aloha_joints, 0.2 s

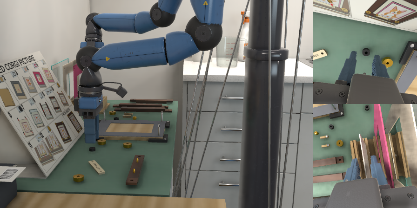R joints 25 19 72 28 -103 -112, 504 -301 149, -1 50 -86, 100 1 -1, 25. L joints -3 -6 88 0 -82 3, 391 200 43, 0 0 -100, 0 -100 0, 34. Torso joints 845. Base. Camera 123 1350 418, 7 -97 -23, -100 -7 0
[-0.049, -0.100, 1.541, 0.002, -1.439, 0.049, 0.37, 0.433, 0.329, 1.248, 0.480, -1.801, -1.948, 0.27, 0.845, 0.000, 0.000, 0.000]

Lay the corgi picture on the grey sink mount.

[-0.049, -0.100, 1.541, 0.002, -1.439, 0.049, 0.37, 0.434, 0.327, 1.250, 0.482, -1.798, -1.940, 0.00, 0.845, 0.000, 0.000, 0.000]
